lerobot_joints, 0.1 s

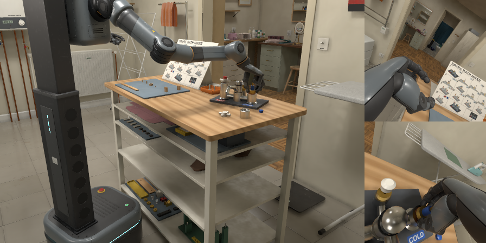R joints 9 50 2 70 30 -55 33, 537 -660 932, -1 0 -100, 76 -65 -1, 25, tips 13 24 123, 25 65 124, 6 68 125, -14 43 56. L joints 0 71 -2 96 130 -37 12, 588 358 1109, 19 -91 -38, -98 -21 0, 19, tips 17 -22 124, 26 -71 125, 6 -44 75, -13 -40 67. Torso joints 779. Base. Camera -808 -1314 1288, 73 60 -34, 63 -78 -1
{"right_j1.pos": 8.7, "right_j2.pos": 50.0, "right_j3.pos": 2.4, "right_j4.pos": 69.9, "right_j5.pos": 29.7, "right_j6.pos": -55.1, "right_j7.pos": 32.8, "right_grip.pos": 27, "right_thumb_x.pos": 13.2, "right_thumb_y.pos": 24.2, "right_thumb_z.pos": 123.2, "right_index_x.pos": 25.1, "right_index_y.pos": 64.8, "right_index_z.pos": 124.0, "right_middle_x.pos": 5.6, "right_middle_y.pos": 67.5, "right_middle_z.pos": 124.5, "right_ring_x.pos": -13.6, "right_ring_y.pos": 42.8, "right_ring_z.pos": 56.1, "left_j1.pos": 0.4, "left_j2.pos": 70.9, "left_j3.pos": -2.0, "left_j4.pos": 95.8, "left_j5.pos": 130.0, "left_j6.pos": -36.9, "left_j7.pos": 11.9, "left_grip.pos": 20, "left_thumb_x.pos": 16.5, "left_thumb_y.pos": -21.6, "left_thumb_z.pos": 123.7, "left_index_x.pos": 25.7, "left_index_y.pos": -71.1, "left_index_z.pos": 125.0, "left_middle_x.pos": 5.6, "left_middle_y.pos": -43.5, "left_middle_z.pos": 74.9, "left_ring_x.pos": -13.1, "left_ring_y.pos": -40.3, "left_ring_z.pos": 66.7, "t1.pos": 779.5, "forward.pos": 0.0, "left.pos": 0.0, "turn_left.pos": 0.0}

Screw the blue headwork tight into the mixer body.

{"right_j1.pos": 8.6, "right_j2.pos": 50.2, "right_j3.pos": 2.7, "right_j4.pos": 70.6, "right_j5.pos": 29.7, "right_j6.pos": -56.0, "right_j7.pos": 33.0, "right_grip.pos": 34, "right_thumb_x.pos": 14.2, "right_thumb_y.pos": 19.2, "right_thumb_z.pos": 123.3, "right_index_x.pos": 25.7, "right_index_y.pos": 71.3, "right_index_z.pos": 124.0, "right_middle_x.pos": 5.6, "right_middle_y.pos": 73.6, "right_middle_z.pos": 124.5, "right_ring_x.pos": -13.5, "right_ring_y.pos": 41.8, "right_ring_z.pos": 58.0, "left_j1.pos": 0.4, "left_j2.pos": 70.9, "left_j3.pos": -1.9, "left_j4.pos": 95.8, "left_j5.pos": 130.0, "left_j6.pos": -36.9, "left_j7.pos": 11.9, "left_grip.pos": 20, "left_thumb_x.pos": 16.7, "left_thumb_y.pos": -20.8, "left_thumb_z.pos": 123.5, "left_index_x.pos": 26.0, "left_index_y.pos": -71.6, "left_index_z.pos": 124.8, "left_middle_x.pos": 5.6, "left_middle_y.pos": -43.5, "left_middle_z.pos": 75.0, "left_ring_x.pos": -13.2, "left_ring_y.pos": -39.8, "left_ring_z.pos": 66.3, "t1.pos": 779.6, "forward.pos": 0.1, "left.pos": 0.0, "turn_left.pos": 0.0}
